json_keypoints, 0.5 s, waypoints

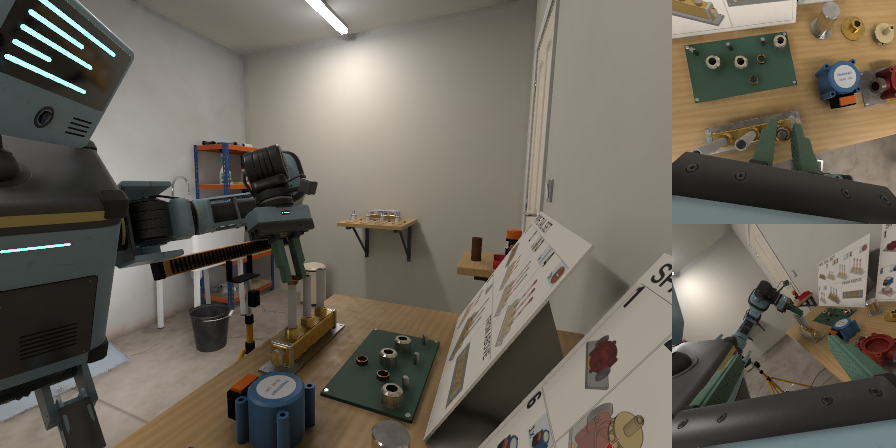R 425 -140 277, 0 100 -7, 92 -3 -39, 110. L 469 339 163, 41 -6 -91, -14 -99 0, 19. Camera 901 -47 324, -65 75 -13, 76 65 0
{"right": {"points": [425.7, -259.6, 285.3, 365.7, -138.2, 302.3, 485.3, -141.5, 251.4]}, "left": {"points": [420.1, 346.0, 272.1, 466.1, 319.7, 162.7, 471.7, 358.7, 162.7]}}

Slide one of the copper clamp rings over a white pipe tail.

{"right": {"points": [426.6, -258.8, 285.2, 366.5, -137.5, 302.2, 486.1, -140.8, 251.3]}, "left": {"points": [407.2, 347.7, 266.5, 461.1, 324.8, 160.7, 465.4, 354.5, 160.7]}}
